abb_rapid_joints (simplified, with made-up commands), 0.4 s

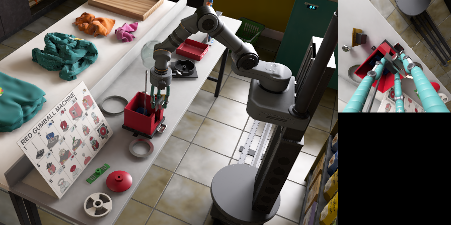R joints 2 -26 41 101 -11 45 -68, 569 145 171, -1 0 -100, -98 19 1, 52. Torso joints 817. Base. Camera 270 1457 1362, 13 -72 -68, -96 -25 8
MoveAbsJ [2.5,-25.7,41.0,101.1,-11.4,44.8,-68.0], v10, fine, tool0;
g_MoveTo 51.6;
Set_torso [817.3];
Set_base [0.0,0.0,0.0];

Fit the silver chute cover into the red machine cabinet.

MoveAbsJ [2.1,-25.0,42.2,98.6,-11.8,46.2,-69.1], v30, fine, tool0;
g_MoveTo 41.4;
Set_base [0.0,0.1,0.0];
